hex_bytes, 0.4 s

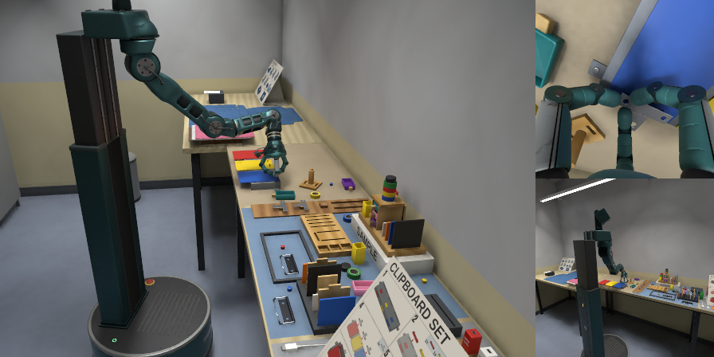R 37 724 1687, 2 100 0, -15 0 99, 15, tips 0 -14 135, 15 8 136, -14 8 136. Base. Camera 1569, 0 40 92, 100 -1 0

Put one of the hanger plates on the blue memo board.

802804854800800800FF3800800800800800800800800800800800800
